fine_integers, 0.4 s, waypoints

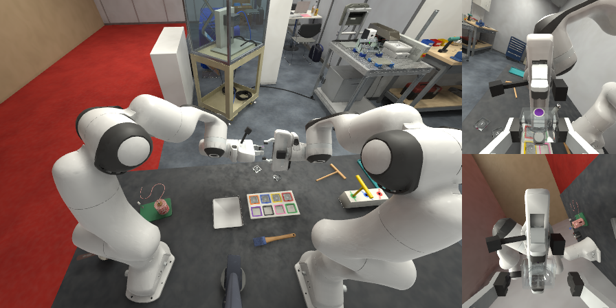R 480 -127 1109, 0 100 -1, -43 -1 -90, 70. L 481 -104 1110, 0 -100 -2, -90 -1 44, 39. Camera -82 4 1730, 65 4 -76, 6 -100 0
48036,-12717,110934,-15554,3529,3516,6995,48112,-10358,111033,14043,-8778,8635,3928

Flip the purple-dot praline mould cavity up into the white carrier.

48005,-12594,111183,-15398,3524,3547,1325,47996,-10398,111132,13957,-8661,8703,2970
